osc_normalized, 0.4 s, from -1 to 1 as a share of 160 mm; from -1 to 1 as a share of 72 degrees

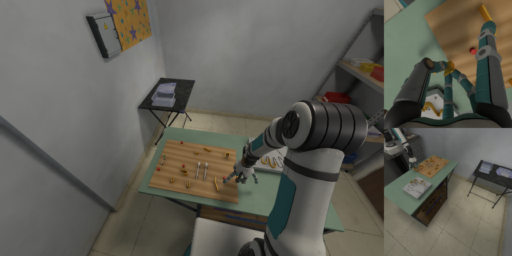R 467 2 920, 0 0 -100, 98 19 0, 13, tips 0 -16 146, 95 -31 143, 7 11 146, -7 12 146, -91 -30 144. Base. Head 11 44. Camera 21 204 1713, 70 14 -70, 20 -98 0

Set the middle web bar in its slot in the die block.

[0.458, -0.552, 0.003, -0.002, 0.001, -0.415, 1.00, 0.000, 0.000, 0.000, 0.000, 0.000, 0.000, 0.000, 0.000, 0.000, -0.008, -0.007, 0.001, 0.000, 0.000, 0.000, 0.000, 0.000, 0.000, 0.000, 0.000]
